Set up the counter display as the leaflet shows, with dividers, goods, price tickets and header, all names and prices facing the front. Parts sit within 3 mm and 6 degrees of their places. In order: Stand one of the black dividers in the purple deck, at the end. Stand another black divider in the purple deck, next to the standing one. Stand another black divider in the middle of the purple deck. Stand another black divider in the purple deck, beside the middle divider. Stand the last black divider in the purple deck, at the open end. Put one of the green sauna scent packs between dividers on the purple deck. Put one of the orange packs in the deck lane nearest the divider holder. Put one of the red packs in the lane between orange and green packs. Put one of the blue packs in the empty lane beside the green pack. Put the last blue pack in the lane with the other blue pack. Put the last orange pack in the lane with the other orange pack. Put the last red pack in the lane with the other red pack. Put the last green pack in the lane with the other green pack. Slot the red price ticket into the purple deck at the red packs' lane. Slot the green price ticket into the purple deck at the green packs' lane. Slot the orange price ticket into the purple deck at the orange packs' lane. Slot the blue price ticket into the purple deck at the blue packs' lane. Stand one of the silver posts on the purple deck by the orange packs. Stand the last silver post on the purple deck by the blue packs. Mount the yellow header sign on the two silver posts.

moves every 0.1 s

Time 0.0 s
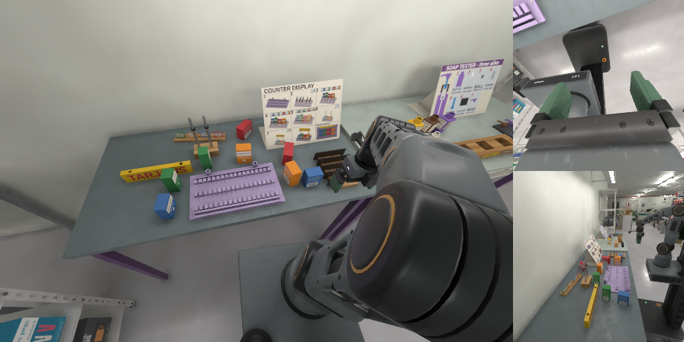C552 R576618330501600500599499513094e536537261

R500500500500500500460
R501502502500502500460
R503505505500506500460
R507510511500511500500
R511515517500516500460
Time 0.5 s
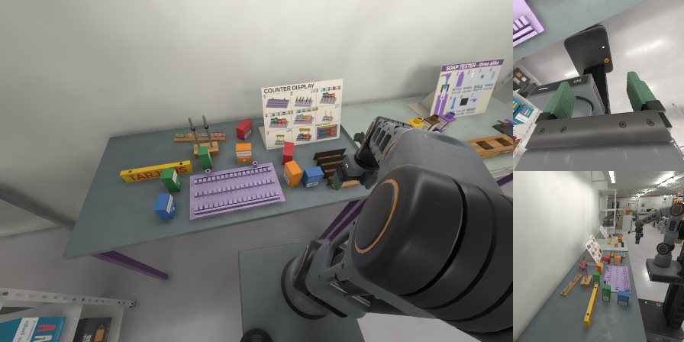C552 R578621333500600500600500501079e538536264

R514519522500521500460
R517523526500525500460
R519526528500528500460
R520528530500530500465
R520529532500531500500
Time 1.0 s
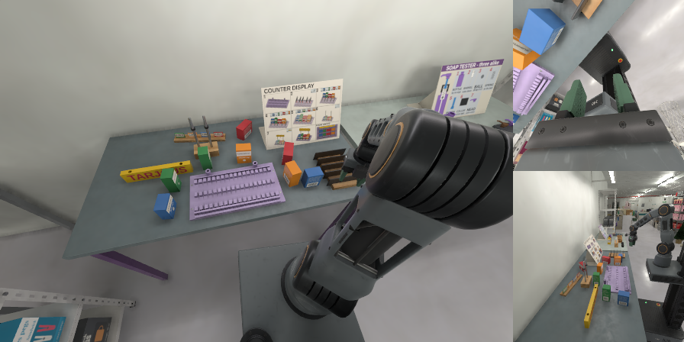C552 R587634347500600499589500454041e549538283

R520529533501532500500
R521529532501532500500
R521529532500532499500
R520528532500531499500
R519527530501529500500
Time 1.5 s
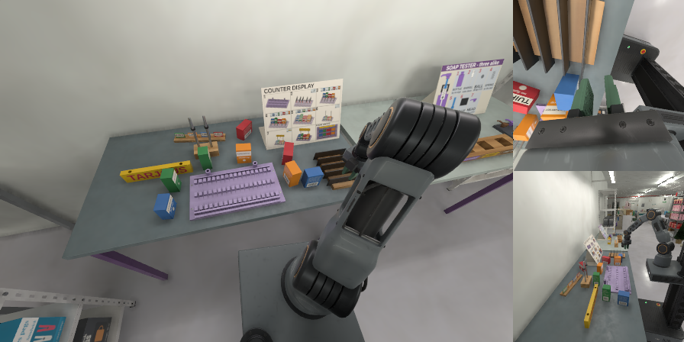C552 R596648362500600499555499416022e561547304

R517526527501527500500
R515524523501523500500
R511520517500517499500
R507517510500509499500
R503512505501504500500
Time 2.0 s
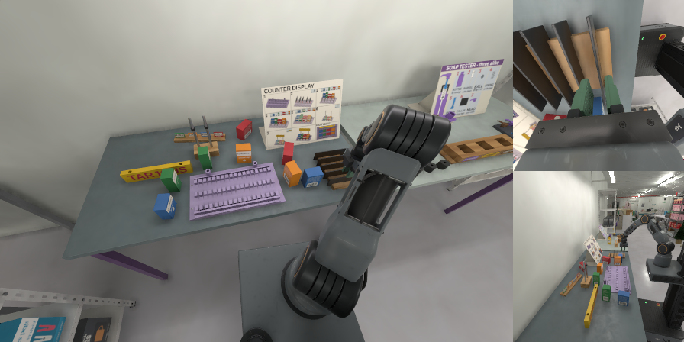C552 R603660373500600499521499402022e568557316

R500507502
R500502500
hold
hold
R502503498
R503507497
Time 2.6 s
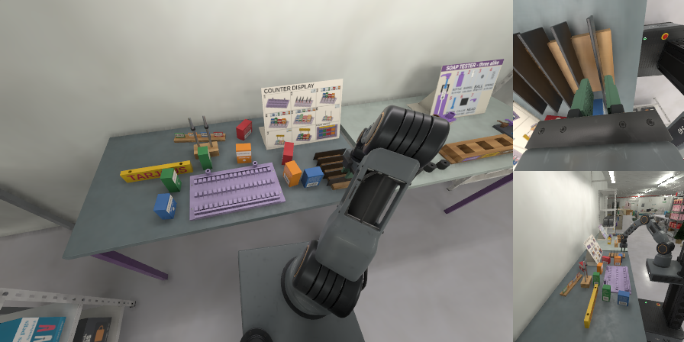C552 R603662373500600500520500402022e569558317

R503513498499501500500
R502517499499501499492
R501518500
R499516500
R500511500
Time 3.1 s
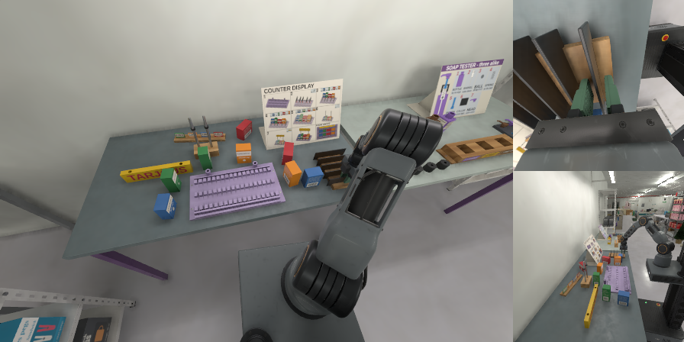C552 R604670372500600499520499402021e571562320

R500506500
hold
hold
R500500500501500500486
hold
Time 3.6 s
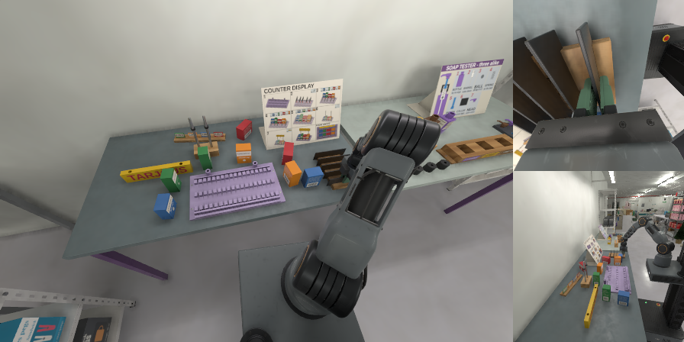C552 R604672372500600500520499402010e572562320

hold
hold
hold
hold
R500492500
R500483500
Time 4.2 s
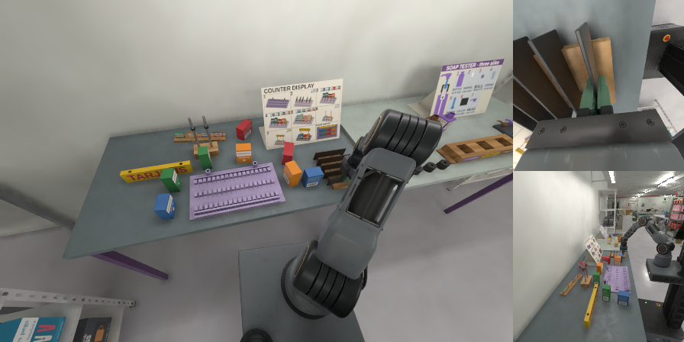C552 R604670372500600500520500402003e571562320

R500468500
R499455500
R498444500499499501500
R494443500499497501500
R483454500500490500500
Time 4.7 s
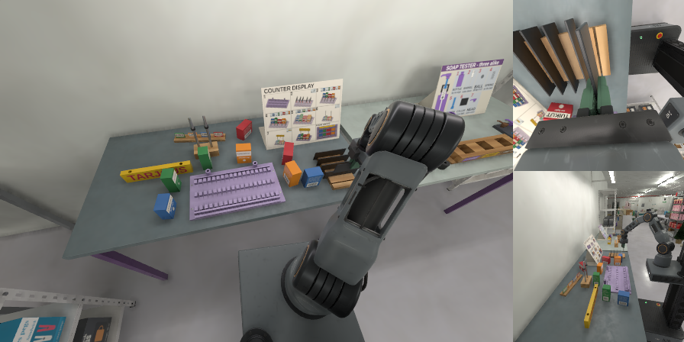C552 R603645372500600500523500403003e565552311

R468468500500483500500
R452484499500474500500
R442496500500468500500
R437502499500466500500
R436502499499465501500
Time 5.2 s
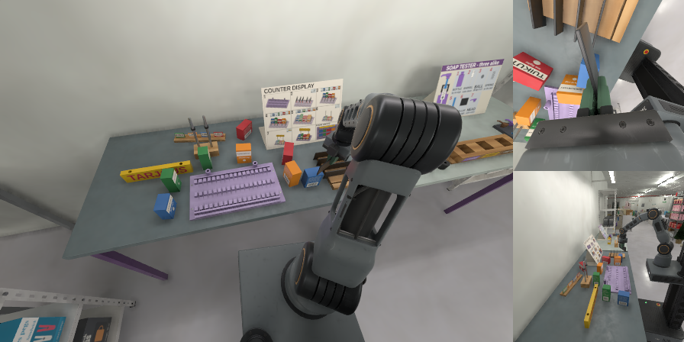C552 R575639372501600500569500427003e553545303

R436502499499465501500
R437502500500465501500
R435503500500465501500
R436502500500465501500
R437503500500465501500
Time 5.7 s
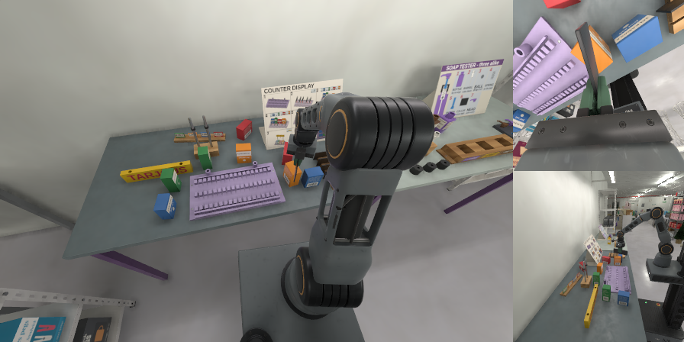C552 R541640372500600500599499483003e542543301

R439505500500466501500
R449516500500472500500
R462527500500480500500
R479537501500489501500
R492541501500495501500
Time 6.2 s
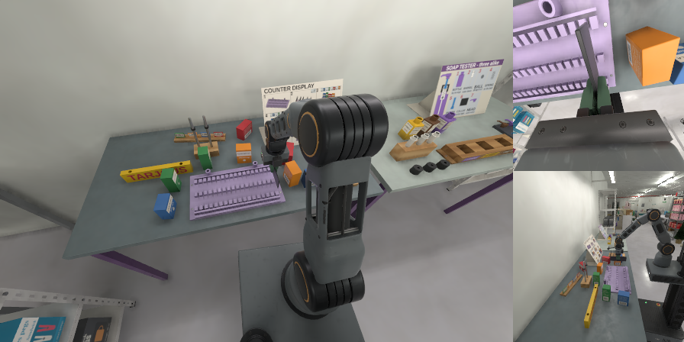C552 R521650372501600499598500520003e534546307

R499536501
R500527500
R500516500
R500508500
hold
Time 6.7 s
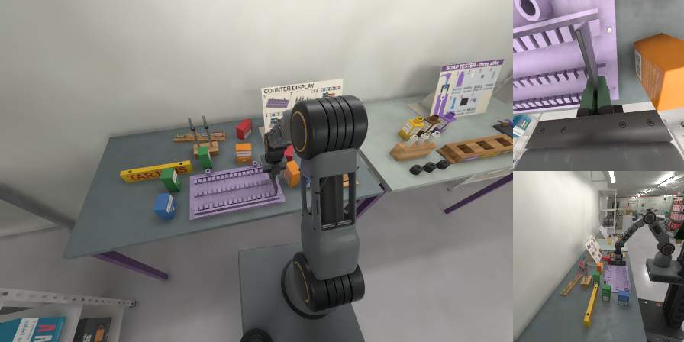C552 R521663372500600499598500522003e532551315

R501501500
hold
R500501500
hold
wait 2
R500500500
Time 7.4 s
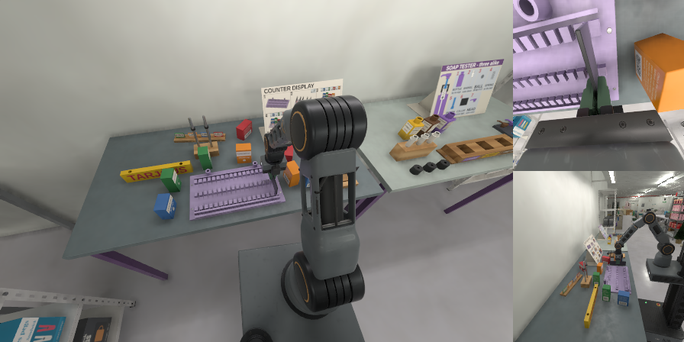C552 R521663372500600499598500521003e532551315

R498502501501500500500
R497504502
R498505501
R499505500
R500505500
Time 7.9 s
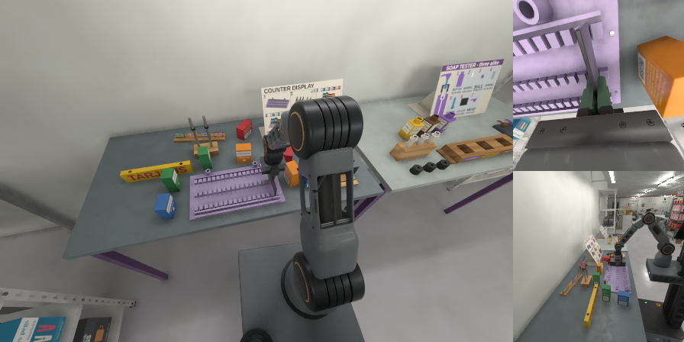C552 R520665373500600500598500521003e531552316

R500506500
R500506500
R500506500
R500505500
R500506500
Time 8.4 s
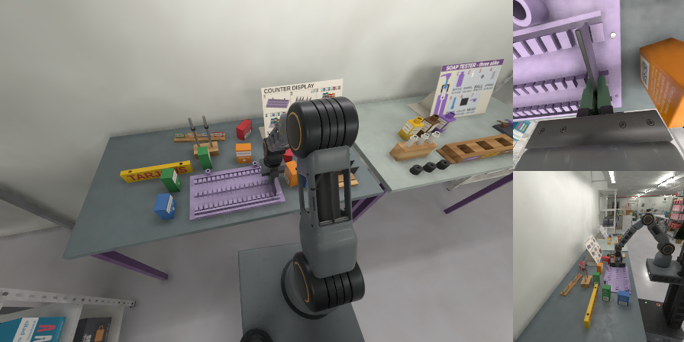C552 R520669373500600500598500521003e531553318

R500506500
R500505500
hold
R500501500
hold
hold
R500501500500500500510
R500501500500500500509
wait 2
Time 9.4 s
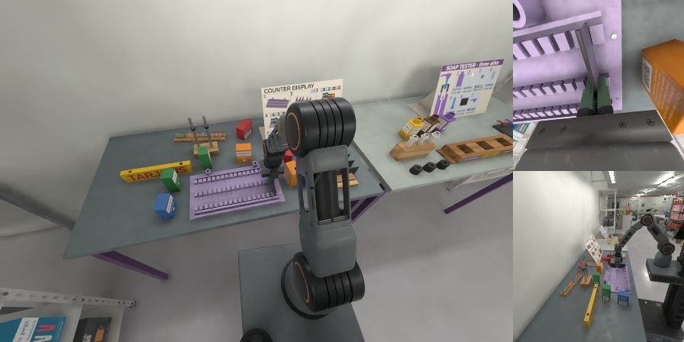C552 R520670373500600500598500521003e531554319

hold
hold
R500496500
R500488500
R500475500
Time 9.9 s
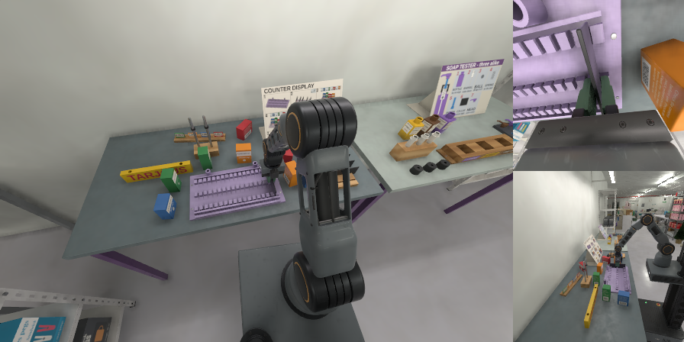C552 R520669373500600500598500521012e531553318

R501460500
R506453500500497500510
R515456502500492500500
R530469504500484500500
R546486506500475500500
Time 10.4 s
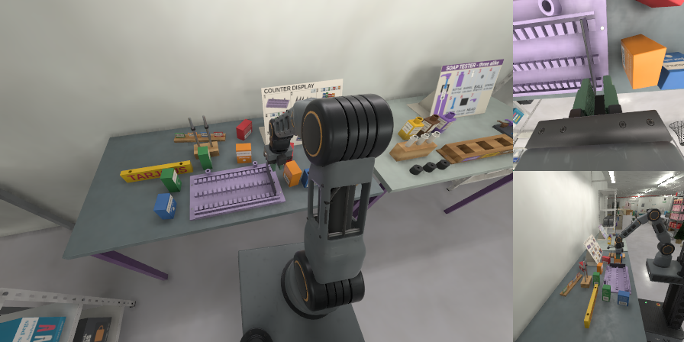C552 R527648373500600501594500533022e536545307

R558498507500468500500
R563504508500465500500
R565506508500464499500
R565506508500465499500
R566507508500464499500
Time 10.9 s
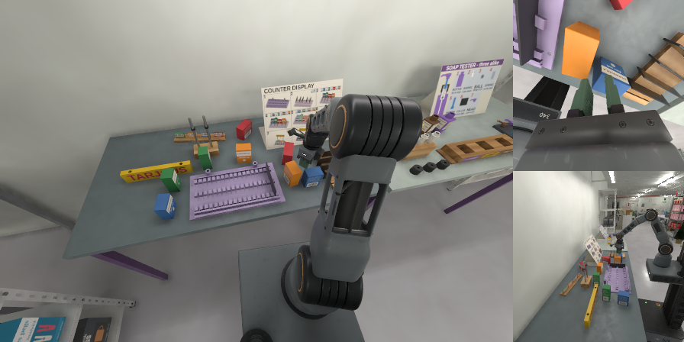C552 R559649377500600500558500581022e548547310

R566507508500464500500
R565506508500465499500
R565506508500465499500
R560509508501467499500
R551514507501472500500
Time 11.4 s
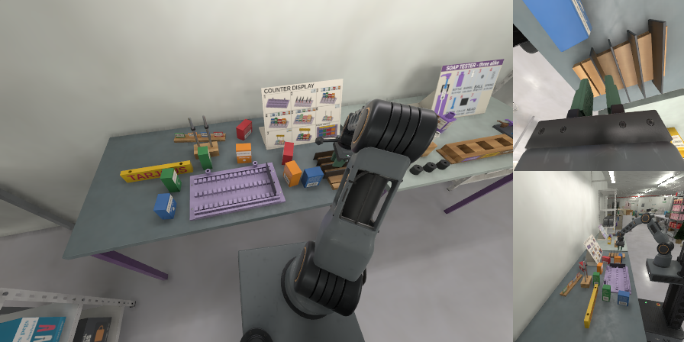C552 R590652380500600499505501600022e562555317

R535519505500480499500
R518523503500490499500
R506520502500496499500
R501512500
hold
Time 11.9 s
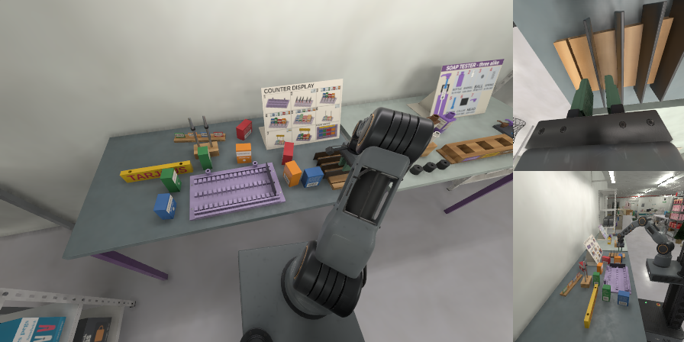C552 R602661382500600499480501598022e569562321

R500501500
hold
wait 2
R499505500
R499510500
R499514500
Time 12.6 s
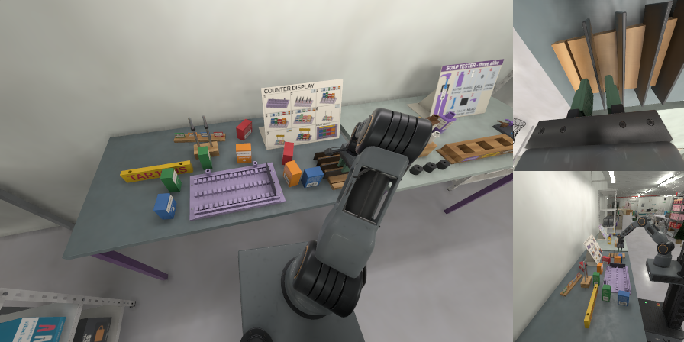C552 R602663382500600500480500598022e569563322

R500515500500500500492
R500517500
R500517500
R500512500
hold
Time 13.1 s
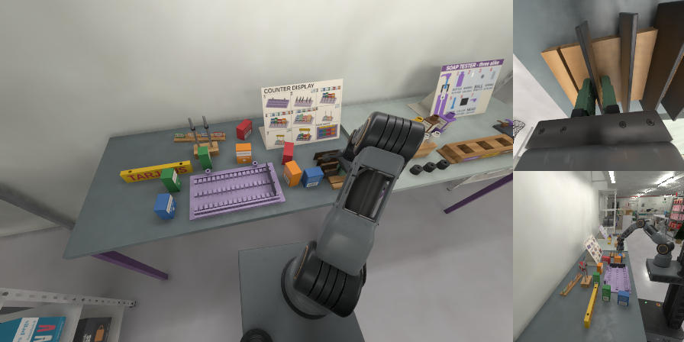C552 R602671382500600499480501598014e570566325

hold
R500499500500500500486
R500500500
hold
hold
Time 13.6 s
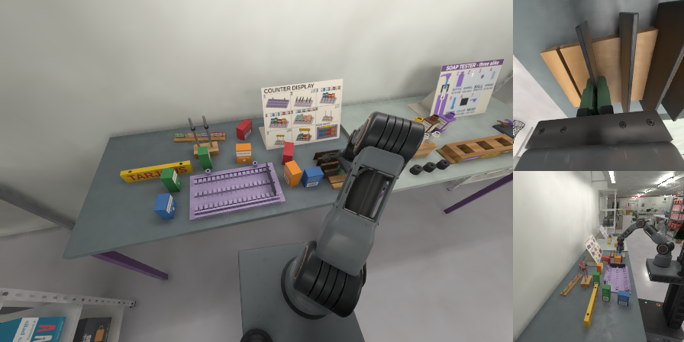C552 R602671382500600500480501598003e570566325

hold
hold
R500492500
R500482500
R500466500
R499452500
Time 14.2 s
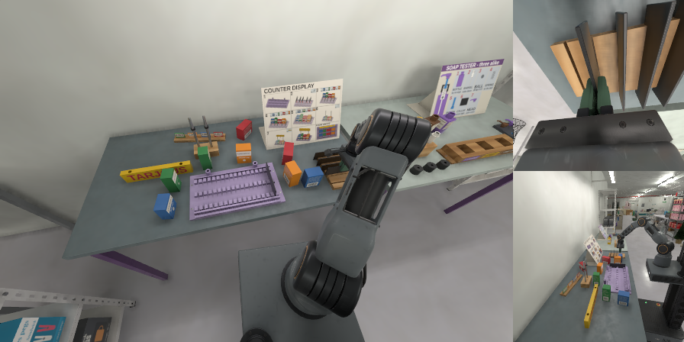C552 R602664382500600500480501598003e569563322

R497442500500501500500
R492441499500504500500
R479452497500510500500
R463467494500516501500
R448482492500522501500
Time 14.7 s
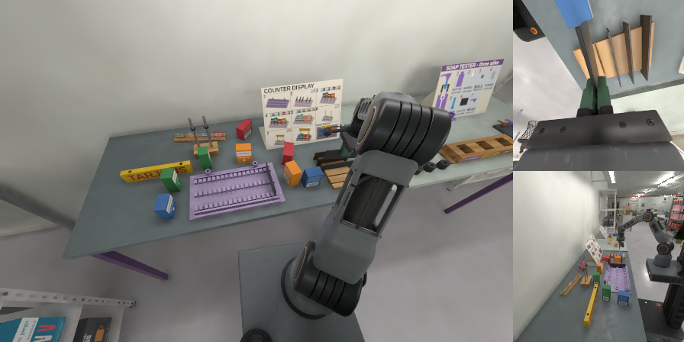C552 R591637380500600500498500600003e560551311

R439491491500527500500
R435495491499529500500
R434496491499529501500
R435496491500529501500
R435496490500528501500
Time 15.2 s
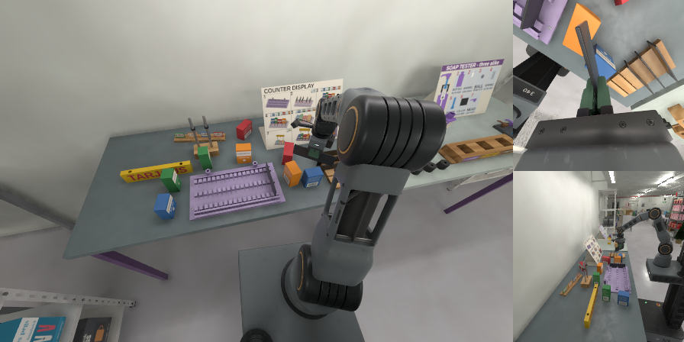C552 R557634376500600500548500588003e547543302

R434496490500529501500
R435496491500529500500
R435495492500529500500
R434495491500529501500
R434496491500529501500
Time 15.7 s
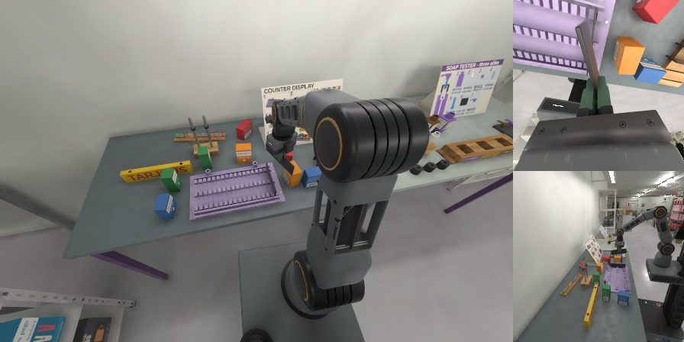C552 R523631371501600501585499552003e537541297

R437498492499528501500
R446508493499523501500
R459521495500518501500
R476535498500511500500
R489543500500505500500
